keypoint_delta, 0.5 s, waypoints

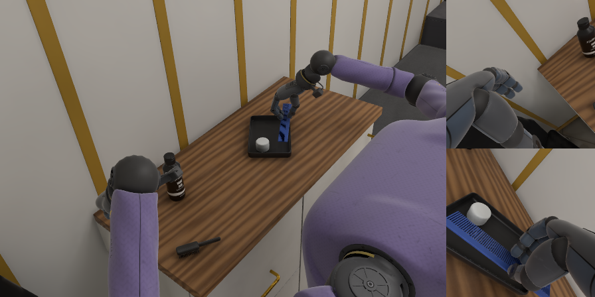R 132 754 1113, -2 100 4, -98 -3 19, 11, tips 17 27 105, 26 53 106, 7 53 106. L -230 597 554, 0 100 0, 76 0 -65, 83, tips 17 11 104, 26 -92 107, 7 -92 107. Camera 822, -5 62 79, 100 8 0

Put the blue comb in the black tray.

R475516483492499505512500496t503527487i500483491m500492496 L500500500
